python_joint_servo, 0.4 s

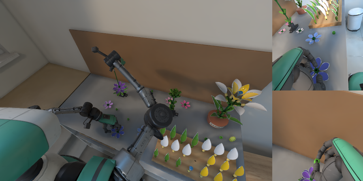R joints 101 31 -66 86 62 -75 72, 661 -43 268, 10 43 -90, 98 -19 1, 3, tips 18 34 106, 19 58 108, 7 45 63, -10 43 56, -22 41 51. L joints 75 33 -79 119 76 -57 17, 340 -90 36, -30 -11 -95, -34 94 0, 12, tips 18 -28 107, 17 -66 108, 6 -44 74, -10 -40 66, -21 -39 60. Torso joints 172. Base. Camera 101 -352 761, 61 20 -76, 19 -98 -10
right.servo_j([1.766, 0.541, -1.154, 1.503, 1.086, -1.314, 1.262])
right.gripper.move(0.003)
right.move_thumb(0.018, 0.034, 0.106)
right.move_index(0.019, 0.058, 0.108)
right.move_middle(0.007, 0.045, 0.063)
right.move_ring(-0.010, 0.043, 0.056)
right.move_little(-0.022, 0.041, 0.051)
left.servo_j([1.309, 0.570, -1.375, 2.075, 1.324, -0.997, 0.292])
left.gripper.move(0.012)
left.move_thumb(0.018, -0.028, 0.107)
left.move_index(0.017, -0.066, 0.108)
left.move_middle(0.006, -0.044, 0.074)
left.move_ring(-0.010, -0.040, 0.066)
left.move_little(-0.021, -0.039, 0.060)
torso.move(0.172)
base.move(0.000, 0.000, 0.000)

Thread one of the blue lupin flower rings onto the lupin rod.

right.servo_j([1.747, 0.551, -1.157, 1.515, 1.075, -1.301, 1.267])
right.gripper.move(0.000)
right.move_thumb(0.019, 0.040, 0.103)
right.move_index(0.020, 0.051, 0.104)
right.move_little(-0.021, 0.041, 0.051)
left.servo_j([1.296, 0.531, -1.389, 2.016, 1.312, -0.982, 0.269])
left.move_thumb(0.018, -0.028, 0.106)
left.move_ring(-0.010, -0.041, 0.065)
